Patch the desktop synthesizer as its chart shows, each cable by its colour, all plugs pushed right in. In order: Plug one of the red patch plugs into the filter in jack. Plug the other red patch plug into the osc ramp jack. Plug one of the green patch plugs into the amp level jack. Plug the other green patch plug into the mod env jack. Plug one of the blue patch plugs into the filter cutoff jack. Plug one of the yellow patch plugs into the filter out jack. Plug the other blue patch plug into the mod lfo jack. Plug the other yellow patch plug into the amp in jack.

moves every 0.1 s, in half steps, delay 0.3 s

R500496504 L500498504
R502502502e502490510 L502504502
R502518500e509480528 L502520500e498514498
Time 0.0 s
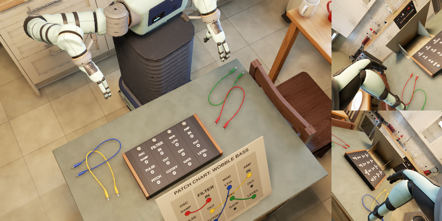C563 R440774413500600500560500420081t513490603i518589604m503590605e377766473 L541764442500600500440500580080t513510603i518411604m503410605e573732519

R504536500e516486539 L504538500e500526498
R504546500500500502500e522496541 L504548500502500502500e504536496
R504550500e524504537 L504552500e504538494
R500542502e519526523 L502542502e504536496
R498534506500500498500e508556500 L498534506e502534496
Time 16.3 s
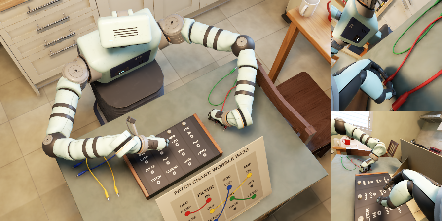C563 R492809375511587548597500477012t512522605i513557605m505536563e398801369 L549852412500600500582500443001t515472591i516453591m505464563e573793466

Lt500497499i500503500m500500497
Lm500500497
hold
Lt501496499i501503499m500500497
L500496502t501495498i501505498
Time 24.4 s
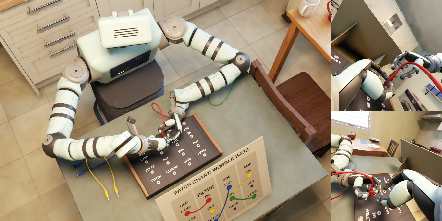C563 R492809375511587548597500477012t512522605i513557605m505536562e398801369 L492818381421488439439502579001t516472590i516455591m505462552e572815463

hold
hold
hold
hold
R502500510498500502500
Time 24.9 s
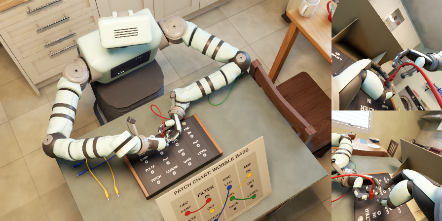C563 R492809375511587548597500477012t512522605i513557605m505536563e398801369 L492818381420490440440499580001t516472590i516455591m505462552e573814463

R503502518496500506500
R505504524494500510500
R507506528493500512500
R507506526
R503504520498500504500
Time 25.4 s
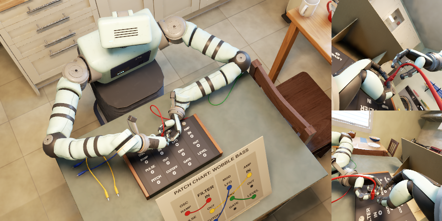C563 R492810376509588547597502477012t512522605i513557605m505536563e398800369 L492818381420490440440499580001t516472590i516455591m505462552e573814463

R501502514
R500500510
R500498506
hold
hold
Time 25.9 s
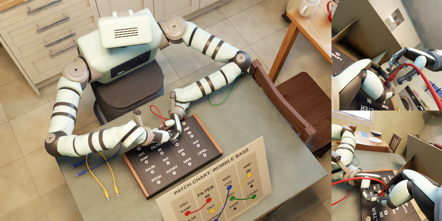C563 R493812382504590544597507477012t512522605i513557605m505536563e400798369 L492818381421490440440499580001t516472590i516455591m505462552e573814463

Rt500504500i500497500
Rt500506500i500495500
R498496502t500506500i500495500
Rt500505500i500494500
Rt500505500i501494500
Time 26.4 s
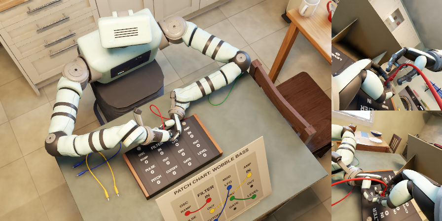C563 R494812382504590544597507477011t513522605i513556605m505536562e400798369 L492818381421490440440499580001t516472590i516455591m505462552e573814463

Rt500505500i501494500
Rt500505500i501494500
Rt500503500i500497500 Lt500494497i501505497
Rt501505498i501494498m500500499
Rt500507497i501492496m500500497
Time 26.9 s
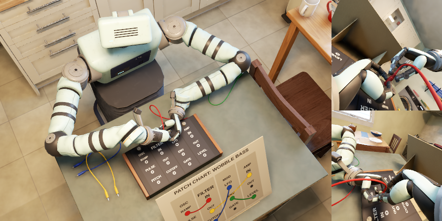C563 R493812382504590544597507477000t513530605i513548606m505536562e400798369 L492818381421490440440499580001t516472591i516455591m505462552e573814463

Rt501511497i502489497
Rm500500497
Rm500500497
hold
hold
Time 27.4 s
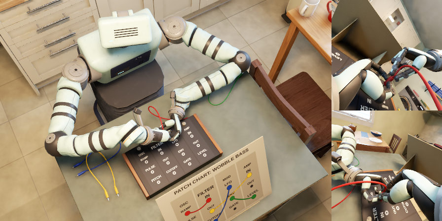C563 R493812382504590544597507477000t513531605i514546606m505536560e400798369 L492818381421490440440499580001t515472590i516454591m505462552e572814463

Rm500500497
hold
hold
hold
Rm500501499
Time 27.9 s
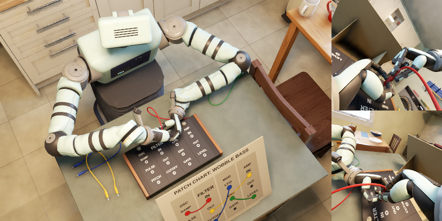C563 R493812382504590544597507477000t513530606i515544606m505536557e400798369 L492818381421490440440499580001t515472590i516454591m505462552e573814463

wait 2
Lt500497499i500503499
Lt501500500i500501500
Lt500501500i500499500
Lt500502500i500498500
Lt500502499i500497499
Lt500503500i500497500
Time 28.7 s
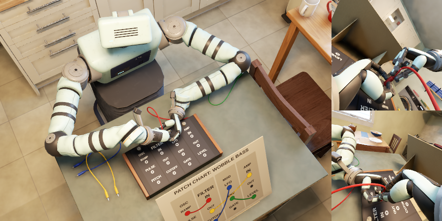C563 R493812382504590544597507477000t513530606i515544606m505537554e400798369 L492818381421490440440499580001t515472591i516454592m505462552e573814463

Lt499508500i498490500m500501504
Lt499509500i498488500m500500505
Lt499506500m500500506
Lm500500505
Li500498500m500500504
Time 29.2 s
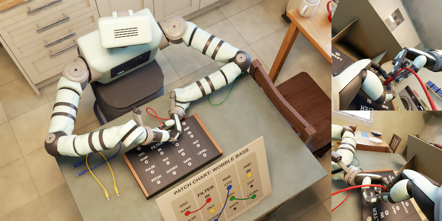C563 R493812382504590544597507477000t512530606i515544606m505537554e400798369 L492818381421490440440499580008t515477590i515449591m505463553e573814463

Lm500500503
Lm500500502
hold
hold
L504498506
R498498500502500500500 L510498510
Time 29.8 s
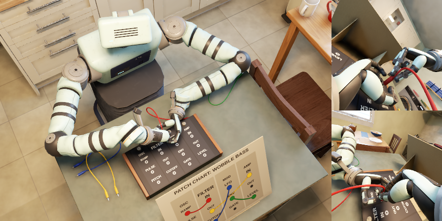C563 R493812382504590544597507477000t512530606i515544606m505537554e400798369 L492818381420490440440499580019t514483590i514439591m505463562e573814463

R498506490506500500500 L517498517
R497516476512502501500 L523498521
R496526464518502501500 L531500525
R494536458520502503500 L535500528
R495538468514502503500 L537498530
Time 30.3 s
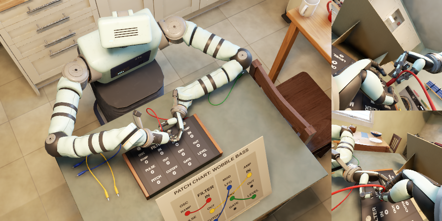C563 R493813380504588547597508477000t512530606i515544606m505537554e400799369 L495819383421490440440499580019t514483590i514439591m505463562e574814466

R497534482506500500500 L537496532500500500500
R496524494502500500500 L529496527
R498514500 L519496519
R498506500
hold
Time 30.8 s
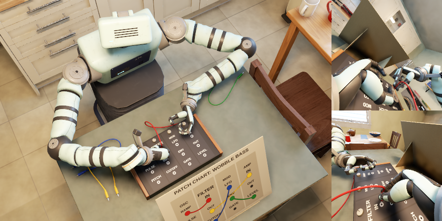C563 R492823372503581558597512477000t512530606i515544606m505537554e400807369 L505819391421490440440499580019t514483590i514439591m505463562e580812479

hold
hold
hold
hold
R500500502
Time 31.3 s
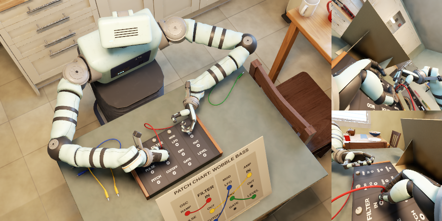C563 R492824372503581558596513477000t512530606i515544606m505537554e400808369 L507819392421490440440499580019t514483590i514439591m505463562e581812483

R500504502500500498500
R498506502
R498506502
R498508502
R498508502
R498506502
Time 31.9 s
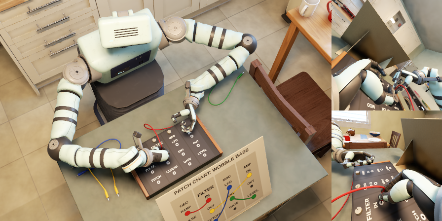C563 R492826372504581558597512477000t512530606i515544606m505537554e399809369 L507819392421490440440499580019t514483590i514439591m505463562e581812483

R500506502
R500508502
L500498502
R498504502
hold
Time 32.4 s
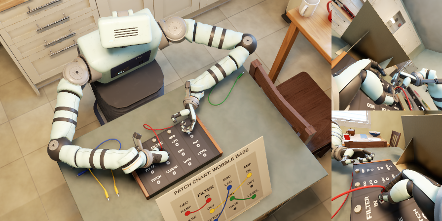C563 R492828372504581558597512477000t513530606i515544606m505537554e399810369 L507819392421490440440499580019t514483590i514439591m505463562e581812483

hold
hold
hold
R498496502
R498494502
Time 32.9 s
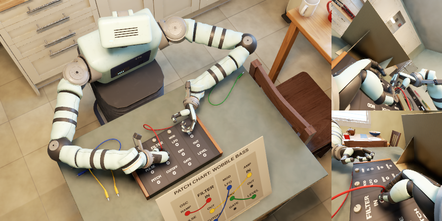C563 R492829372504581558597512477000t513530606i515544606m505537554e399811369 L507819392421490440440499580019t514483590i514439591m505463562e581812483

R500488502
R500482502500500498500
R498482502500500494500
R498486502502500492500
R498490500505500488500
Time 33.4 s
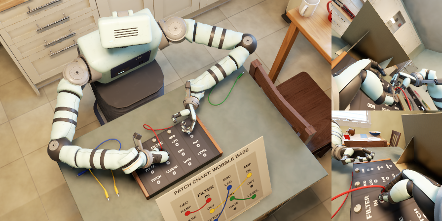C563 R492828372504581558597512477000t512530606i515544606m505537554e399811369 L507819392421490440440499580019t514483590i514439591m505463562e581812483

R498494500505500488500
R498496500502500492500
hold
hold
hold
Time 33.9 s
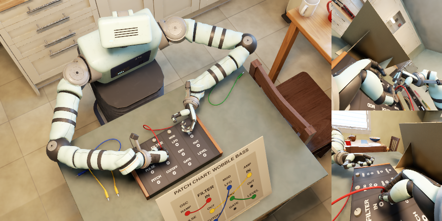C563 R492826371510579560597504477000t512530606i515544606m505537554e397812369 L507819392421490440440499580019t514483590i514439591m505463562e581812483

hold
R498502504502500500500
R498506504
R498508504502500498500
R498508504
R498510502
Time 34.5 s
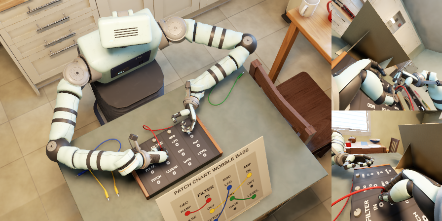C563 R492826372512578561597503477000t512530606i515544606m505537554e397813369 L507819392421490440440499580019t514483590i514439591m505463562e581812483

R500512502
R500514502
R500516500
Rt500514496i501493497
R500498502
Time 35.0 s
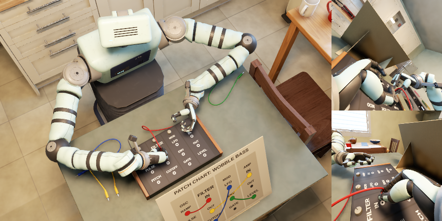C563 R492828372513578562597502477000t513529606i515543605m505537554e396815369 L506819392421490440440499580019t514483590i514439591m505463562e581812483

hold
Rt501512497
Rt502513497
Ri500494498
Ri500493497
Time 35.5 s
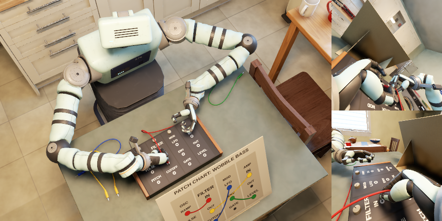C563 R492830372512578562597503477000t512532605i516539604m505537554e396816369 L507819392421490440440499580019t514483590i514439591m505463562e581812483

Rt502513496
hold
hold
hold
hold
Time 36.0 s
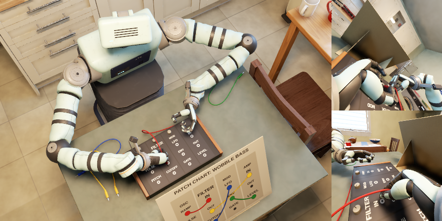C563 R492830372512578562597503477000t512534606i514541605m505537554e396816369 L507819392421490440440499580019t514483590i514439591m505463562e581812483

hold
hold
hold
hold
hold
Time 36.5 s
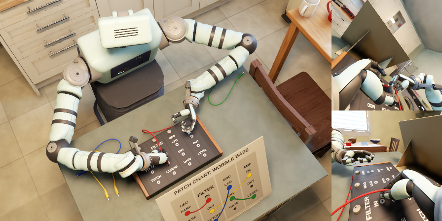C563 R492830372512578562597503477000t511535605i514542605m505537554e396816369 L507819392421490440440499580019t514483590i514439591m505463562e581812483

hold
hold
hold
hold
hold
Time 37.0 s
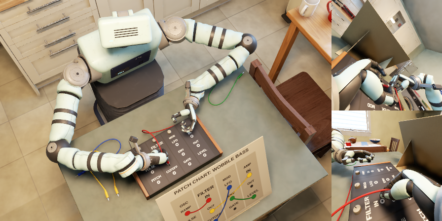C563 R492830372512578562597503477000t511535605i514542605m505537554e396816369 L507819392421490440440499580019t514483590i514439591m505463562e581812483

hold
hold
hold
hold
hold
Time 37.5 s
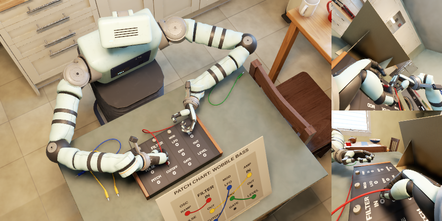C563 R492830372512578562597503477000t511535605i514542605m505537554e396816369 L507819392421490440440499580019t514483590i514439591m505463562e581812483

hold
hold
hold
hold
hold
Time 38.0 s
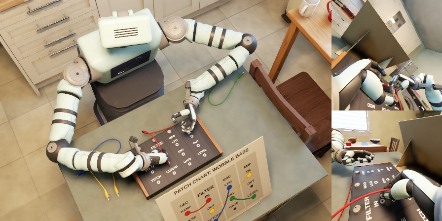C563 R492830372512578562597503477000t511535605i514542605m505537554e396816369 L507819392421490440440499580019t514483590i514439591m505463562e581812483

hold
hold
hold
hold
hold
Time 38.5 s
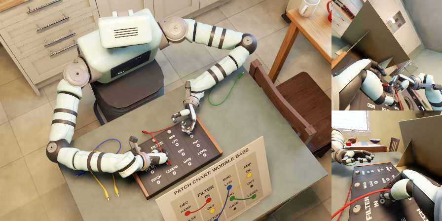C563 R492830372512578562597503477000t511535605i514542605m505537554e396816369 L507819392421490440440499580019t514483590i514439591m505463562e581812483

hold
hold
hold
hold
hold
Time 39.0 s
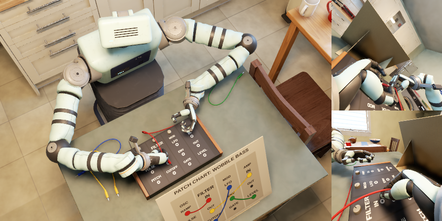C563 R492830372512578562597503477000t511535605i514542605m505537554e396816369 L507819392421490440440499580019t514483590i514439591m505463562e581812483

hold
hold
hold
hold
hold
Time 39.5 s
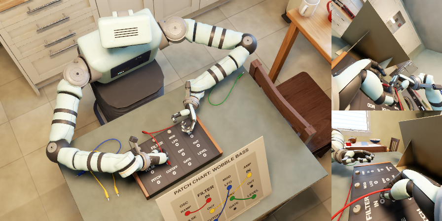C563 R492830372512578562597503477000t511535605i514542605m505537554e396816369 L507819392421490440440499580019t514483590i514439591m505463562e581812483

hold
hold
hold
hold
hold
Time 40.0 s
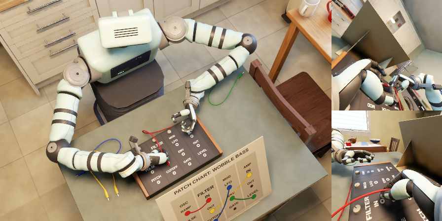C563 R492830372512578562597503477000t511535605i514542605m505537554e396816369 L507819392421490440440499580019t514483590i514439591m505463562e581812483

hold
hold
hold
hold
hold
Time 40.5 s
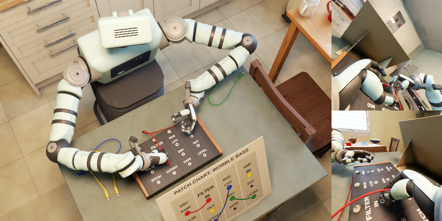C563 R492830372512578562597503477000t511535605i514542605m505537554e396816369 L507819392421490440440499580019t514483590i514439591m505463562e581812483

hold
hold
hold
hold
hold
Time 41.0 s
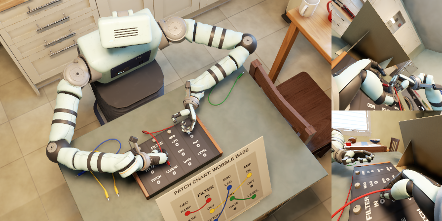C563 R492830372512578562597503477000t511535605i514542605m505537554e396816369 L507819392421490440440499580019t514483590i514439591m505463562e581812483

hold
hold
hold
hold
hold
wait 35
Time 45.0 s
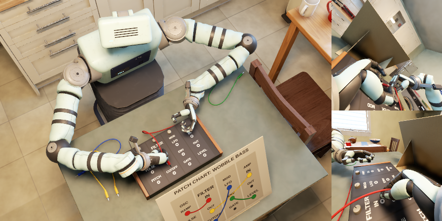C563 R492830372512578562597503477000t511535605i514542605m505537554e396816369 L507819392421490440440499580019t514483590i514439591m505463562e581812483

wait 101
Rt502511497
Rt502505498i501496498m500500502
Rt502495499i500507500m500500505
Rt502489499i498517501m500500505
Rt501488499i498513500m500500505
Rm500499503
Rm500499503
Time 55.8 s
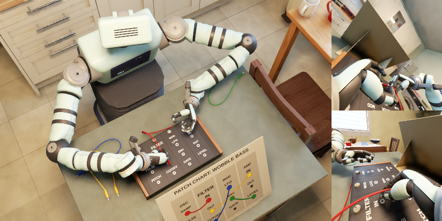C563 R492830372512578562597503477000t512534605i514543605m505537556e396816369 L507819392421490440440499580019t514483590i514439591m505463562e581812483

Ri500501500m500500502
hold
hold
hold
hold
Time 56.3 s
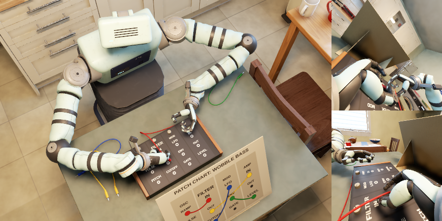C563 R492830372512578562597503477011t513522604i513556605m505536562e396816369 L507819392421490440440499580019t514483590i514439591m505463562e581812483

hold
hold
R498496502
R498492498
R496484494
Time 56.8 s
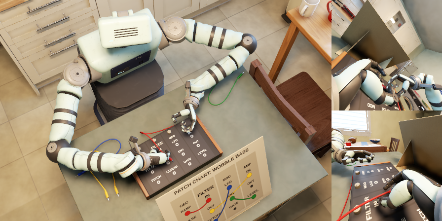C563 R492830372512578562597503477012t513522604i513556605m505537562e396816369 L507819392421490440440499580019t514483590i514439591m505463562e581812483

R495476486
R493468480
R485462475498502500500
R473458471494506500500
R456452462490512502500
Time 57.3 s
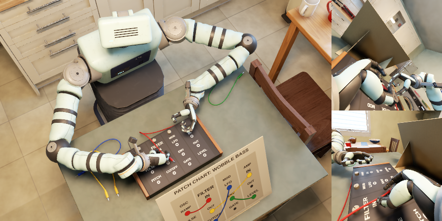C563 R492828370512578562597503477012t513522604i513556605m505537562e396815369 L507819392421490440440499580019t514483590i514439591m505463562e581812483

R440450457486516501500
R432448455484518501500
R432448457486518503500
R445458468490514504500
R465472478492510502500e482478507
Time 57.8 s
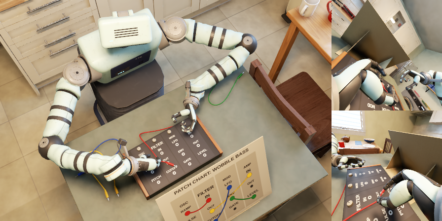C563 R482817360517582555595501469012t513522604i513556605m505537562e390807370 L507819392421490440440499580019t514483590i514439591m505463562e581812483

R484486489e492486504
R494494500e504496498
hold
hold
hold
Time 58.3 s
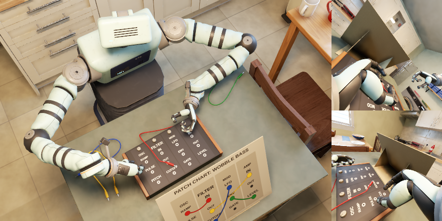C563 R470808351521587545591500458012t513522604i513556605m505537562e381800373 L507819392421490440440499580019t514483590i514439591m505463562e581812483

hold
hold
R500496504
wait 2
R500498502
L494494500498502498500
L484490495494510492500
L470484489491518486500
L455480482485526477500
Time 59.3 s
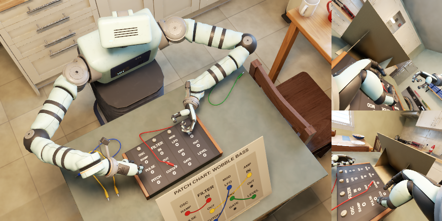C563 R470808351521587545591500458012t513522604i513556605m505537562e380800373 L507819392421490440440499580019t514483590i514439591m505463562e581812483

L443480479481534467500
L435484477482540459500
L433494475484544449500
L437506473485544439500
L447518470487540431500
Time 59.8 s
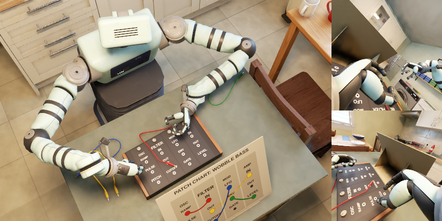C563 R470808351521587545591500458012t513522604i513556605m505537562e380800373 L496816388409499458458517589019t514483590i514439591m505463562e579811476

L464530464491534426500e463478436
L484536457495528422500e459482438
L506536450498518420500e455478440
L522530449500512420500e454472446
L538522452501504422500e452474448
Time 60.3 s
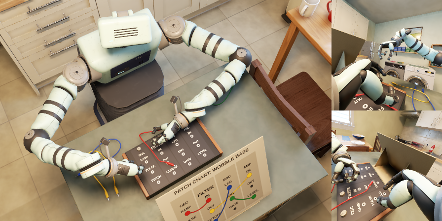C563 R470808351521587545591500458012t513522604i513556605m505537562e380800373 L481822381414550491513538592019t514483590i514439591m505463562e571806460

L548510454503496430500e456474458
L550500460503492438500e458474464
L547492470502492448500e461478468
L539488480502492458500e469484477
L527490489501494472500e479490485
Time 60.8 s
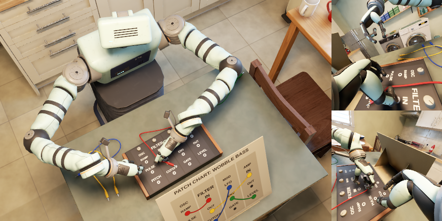C563 R470808351521587545591500458012t513522604i513556605m505537562e380800373 L490831366467594499541515590019t514483590i514439591m505463562e559799446

L516492495501496484500e486496491
hold
hold
hold
L500496504
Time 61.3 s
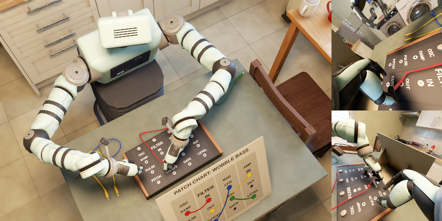C563 R470808351521587545591500458012t513522604i513556605m505537562e380800373 L500830360499600500539500592019t514483590i514439591m505463562e552795441

hold
L502496504
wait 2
L500506504t500499500i500501500
L502516504t500497500
L502526504498502500500t500497499i500503499
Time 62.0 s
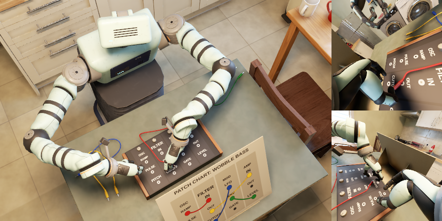C563 R470808351521587545591500458012t513522604i513556605m505537562e380800373 L501830360500600500538500592019t514483590i514439591m505463562e552795441

L502534502t500498500i500502500
L502530502
L502524504t501495499i501505499m500500498
L500514504t500499500i500500501m500500501
L500508504t500497499i500503499m500501500
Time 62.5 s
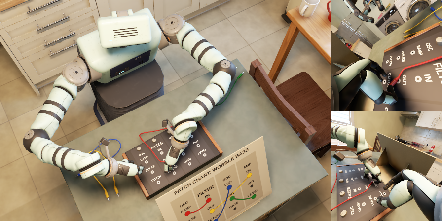C563 R470808351521587545591500458012t513522604i513556605m505537562e380800373 L501836360500600500539500592015t514480590i514441591m505463562e553799442

Lt500501501i500499501m500500501
Lt500499500i500502500
Lt501496499i501505499m500500498
Lt501494498i501507498m500500497
Lt501496499i501505499
